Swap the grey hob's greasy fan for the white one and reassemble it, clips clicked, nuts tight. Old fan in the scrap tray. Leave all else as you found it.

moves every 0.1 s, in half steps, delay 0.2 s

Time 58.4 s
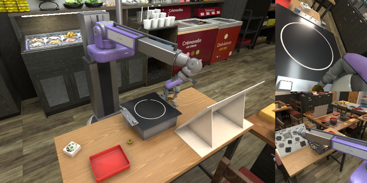C533 R546637450500600500400500494006t516530622i515567623m506536586r492531577l482532569e555584471

R498496501498388499500m500498496r500499496l502500496
R498498499498384499500m500499496r500499496l501499496
R498498499498384499500m500499496r500499496l501499496
R498498499499384498500t501516495m500499496r500499496l500499496
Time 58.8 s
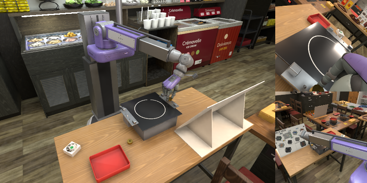C533 R546637450500600501423500436004t516531622i516566623m506533580r492530573l484531563e548584484

R498498501499384498500m500499496r500499496
R498498501499384498500m500499496r500499496
R499498502501384498500m500499496r500500496l500501498
R499498502501384498500
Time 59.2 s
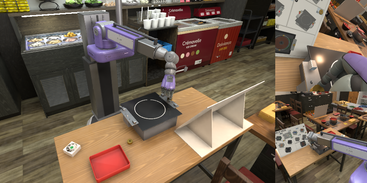C533 R546637450499600500499500400003t515531622i516567623m507532575r492528568l483530559e525583495

R499498502501384496500t502515495i502483496m500500497r500500497
R498498499501384496500
R498498499501384496500m500501498r500500497
R500498500501382496500
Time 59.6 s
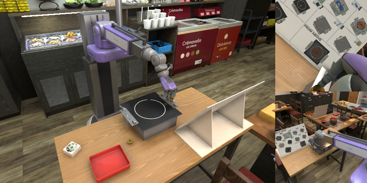C533 R546637450498600500562501421003t515532622i515567623m507532572r492528565l483531557e513583490

R499498502501382496500
R499498502502382499500
R499498502502384499500
R499498502502384499500
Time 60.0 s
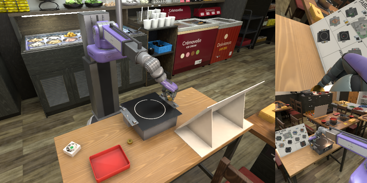C533 R546637450499600499600501497004t514531622i515567623m507533570r492528564l483531556e505583468

R499498502502384499500
R499498502502382501500
R499498502501384502500t504517494
R499498504499388502500
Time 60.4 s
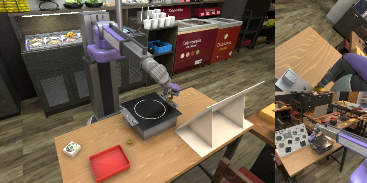C533 R546637449501600499573500568004t514530622i515566623m507533570r492528564l483531556e515584450

R499498504501400502500
R499498504501420502500
R497498503501454502500
R497498503499482502500
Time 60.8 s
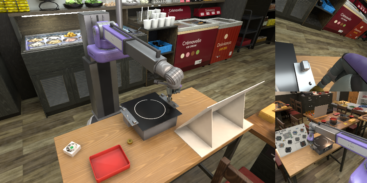C533 R546637449501600500515500599004t516529622i515565622m507533570r492528564l483531556e531584442

hold
R497498503499500502500
hold
R496498501499504502500t500510497i501493498r500500499
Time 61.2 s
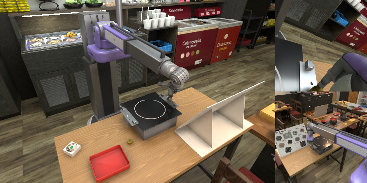C533 R547637450501600500507499600005t517529622i515565622m507533570r492528564l483531556e533584442

R496498501499510502500t500501500i500501500r500501500
R496498501499526502500t500499500r499500500
R496498501498548501500r500500499
R496498499498576499500t501500499i500501500r500500499
R498500499498602499500t501500500i500501500
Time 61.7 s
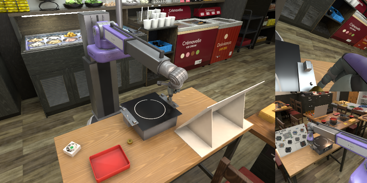C533 R546636450500600500522500598008t516527623i515566623m507533570r492529565l483531557e530584442

R498500501500620500500t501496499i500505500m500500501r500500501l500500501
R498498501500626500500t500494499i500507500m500502505r500500505l500500502
R496498501498626499500t499496500m500501510r499501509l500500509
R496498501498626499500i500502500m500500509l500500506
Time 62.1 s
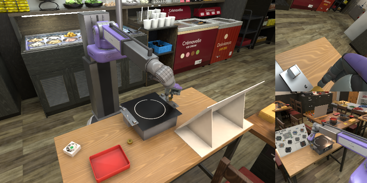C533 R547637450499600501575500566012t517525622i515570623m507533571r492529565l483531557e518584448

R496498501498628499500m500502509r499502507l500501509
R498496501496628499500m500502507r500502504
R498496501496626499500m499502504r500501503l500501506
R498496501496620499500m499501503r500501502l500501502
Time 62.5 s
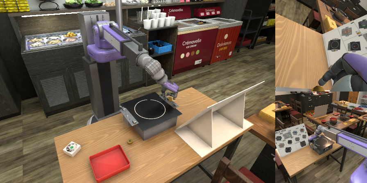C533 R546637450499600502598502479018t516522622i516574623m507535584r491531576l483531567e505583472

R498496499496616499500l500501502
R500496500496616501500
R500496500496616501500
R501496498496620501500l500500501
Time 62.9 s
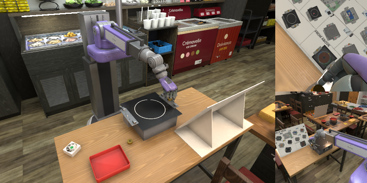C533 R546637450500600502563502422018t516522622i516573623m506536586r491532578l482532569e509583486

R501496498495624503500
R501496498495626503500
R501494498495626503500
R499496498497626503500
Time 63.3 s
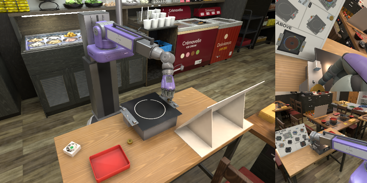C533 R546637450501600502478502402018t516522622i516573623m506536586r491532579l482532570e530583494

R501496498497626503500
R499496498499626502500
R499494498499622502500
R499496498499606502500
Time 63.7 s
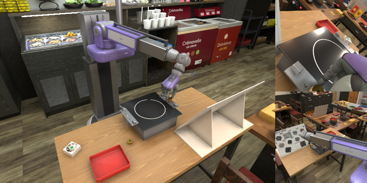C533 R546637450501600500419501442018t516522622i516573623m506536586r491532579l482532570e545584487

R499496498499582502500
R498496499499548502500
R497496497
R496498499
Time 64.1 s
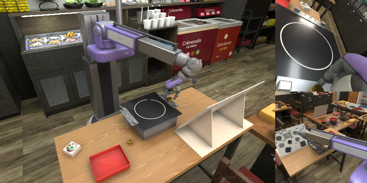C533 R546637450500600500400500503018t516522622i516573623m506536586r491532579l482532570e555584471

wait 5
R496498499
hold
hold
hold
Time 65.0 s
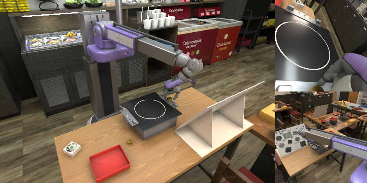C533 R546637449500600500400500507018t516522622i516573623m506536586r491532579l482532570e556584468

Rt499503499i499501500
R498498501500498500500t499506499i499498500
Rt500505500
R498498501501496498500t500504500i500497500
Rt500503500i500498500
R498498499500496500500t500504500i500498500
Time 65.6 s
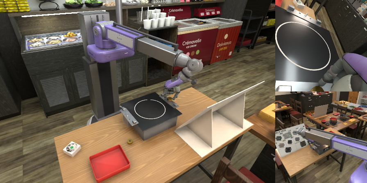C533 R546637449500600500400500506013t515526622i515572623m506536586r491532579l482532570e556584469

R498498499500496500500i500498500
R498498501500492500500t500498500i500497500
R496498501500478500500
R496498501500460500500t500498500i500497500
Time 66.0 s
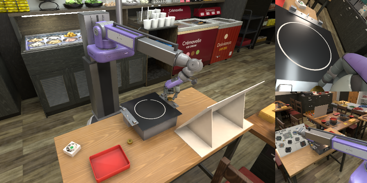C533 R546637449500600500400500503009t515529622i515570623m506536586r491532579l482532570e556584469

R498498501500430500500i500497500
R498496501498404499500i500496500
R498496501498388499500t500502500i500498500
R498496501498384499500t501508498i501493499m500500498r500499497l500500499
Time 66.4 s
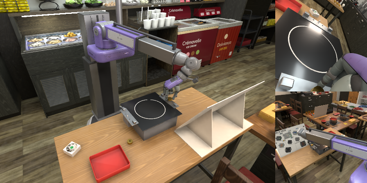C533 R546637449500600501402500478010t515526622i515567623m506536586r491532579l482532570e554584475

R498498501498382499500t501513496i502488498m501498496r500499496l501499496
R498498501499384498500t501513496i502487497m501498496r500499496
R498496501501384498500t500513496i502485497m501498496r500499496l502499496
R498496501501384498500m500498496r500499496l502500496
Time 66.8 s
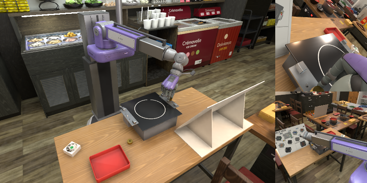C533 R546637449499600501444500417007t516529622i515566623m506535585r491531577l482532568e540584490

R498498501499382498500m500499496r500499496l501500496
R498498501499382496500t500513496i502486497m500499496r500499496l501499496
R496496501499384496500m500499496r500499496l500499496
R496496501501384496500m500499496r500499496
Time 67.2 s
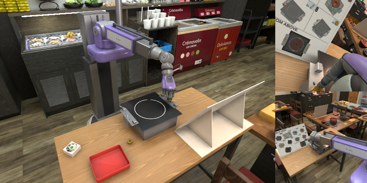C533 R546637449498600501519501402005t516529622i515565623m507533580r492530572l484531563e521583493

R496498501501384496500m500499496r500499496
R496498501501384496500m500499496r500500496l500501499
R496496501501384496500
R498496499502384499500m500500497r500500496l500501499
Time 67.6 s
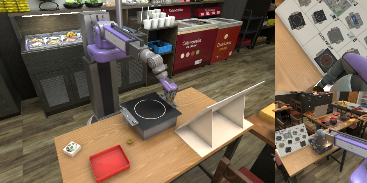C533 R546637449499600500587501451004t516529622i515565623m507532574r492528568l483530558e506583478

R496498499502382499500
R496498499502382499500
R496496499502382499500
R496496499504384501500
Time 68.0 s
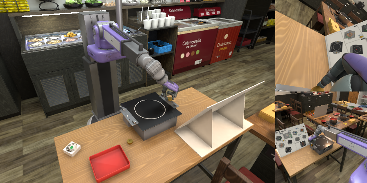C533 R546637449499600499599501516004t515529622i515565623m507532571r492529565l483531557e507583463

R498498499504384501500
R498498499502388501500
R498496499502400501500
R498496499501420502500
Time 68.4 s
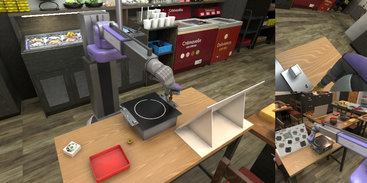C533 R546637450500600499559501581004t515529622i515565623m507532571r492528565l483531556e519584447

R498498499501452502500
R498498499
hold
hold
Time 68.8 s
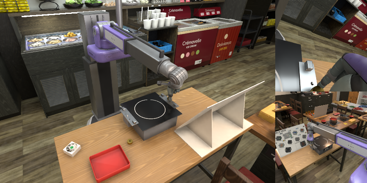C533 R546637450500600499509501600004t516529622i515565623m507532571r492528565l483531556e533584442

R496496499502506501500t500507498i501493499
R496496499500514500500t500499500i500499500r500500501
R498496499500536500500i500501500r500500501
R498496499500560500500r500500499
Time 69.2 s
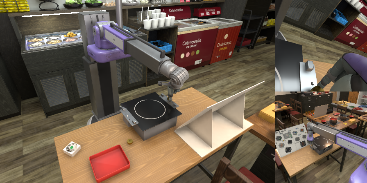C533 R546637449500600500509500600005t515529622i515565623m507532571r492528565l483531556e533584442

R498498499500590500500t501499500i500501500r500500499
R498498501499610498500
R498498501499622498500t500495500i499504500m500500501r500500501
R498496501499626498500t500494500i500507500m500500506r500500504l500500502
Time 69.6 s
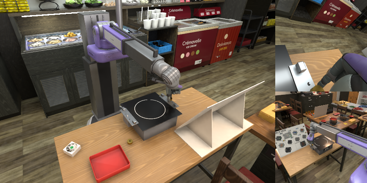C533 R546637449499600500560501580008t516527622i515568623m507532571r492528565l483531557e520584446

R498496501501626498500i500506500m500502510r499502509l500500509
R497496503499626498500t500498500i500502500m500502508l500499508
R497498503498624499500r499502507l499501509
R497498503496624499500m499501503r500501503
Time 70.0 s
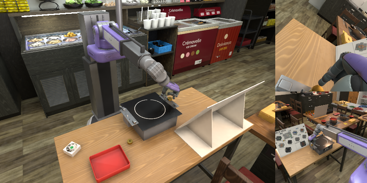C533 R546637449499600501598501520017t515522622i515574623m507533578r492529572l483531562e508583459

R498496501496620499500m499501503r500501503
R499496502496616499500m500501503l500501502
R501496502496614499500m500501503l500501502
R501498502496614501500m500501503
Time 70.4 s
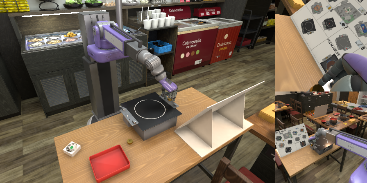C533 R546637449499600501582501442017t515521622i515573623m506534583r491531577l482532568e506583480

R499498502498616501500m500501503
R500496500498620501500m500501502l500500501
R499496498498624501500m500501501
R501496498497626503500
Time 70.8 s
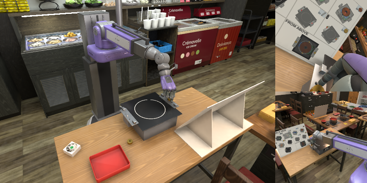C533 R546637450501600502509502400018t515521622i515573623m507535586r491531578l482532570e522583494

R498498499499626504500
R500498500499626504500
R500496500501626502500
R500496500501624502500
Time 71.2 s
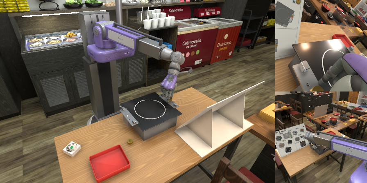C533 R546637449502600500440501420018t515521622i515573623m506536587r491531578l482532570e537583491

R498496499501612502500
R498498501501594502500
R498496501503566503500
hold
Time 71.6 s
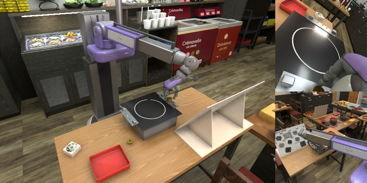C533 R546636449501600499401501486018t515521622i515573623m506536587r491531578l482532570e553584476

R496496501502510501500
R498498501
hold
Rt500502500i500495500
